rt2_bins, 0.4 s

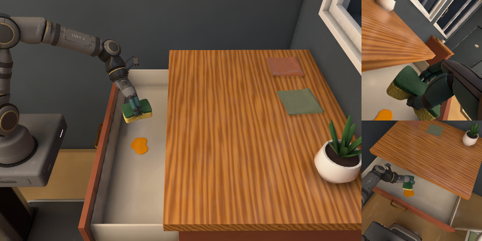R 478 97 194, 22 -17 -96, 35 -90 24, 38, tips 13 12 105, 18 63 106, 4 63 106. Camera 624 -684 916, 0 71 -71, 100 -1 0

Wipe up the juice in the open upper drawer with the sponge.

0 122 128 56 127 128 91 181 128 128 128 128 128 128 128 128 128
